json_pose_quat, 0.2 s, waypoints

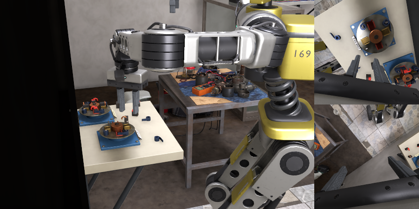R 345 -313 307, 0 0 -100, 0 100 0, 110. L 423 163 76, 0 0 -100, 98 -22 0, 35. Base. Camera 168 1118 511, 16 -90 -40, -99 -17 -1
{"right": {"position": [0.345, -0.313, 0.307], "rotation": [0.000, 0.000, -1.000, 0.000], "gripper": 0.110}, "left": {"position": [0.423, 0.163, 0.076], "rotation": [0.001, -0.781, -0.624, -0.001], "gripper": 0.035}, "base": [0.000, 0.000, 0.000]}

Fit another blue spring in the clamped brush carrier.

{"right": {"position": [0.344, -0.314, 0.306]}, "left": {"position": [0.384, 0.095, 0.046], "rotation": [-0.001, -0.918, -0.397, 0.000]}, "base": [0.000, 0.000, -0.001]}
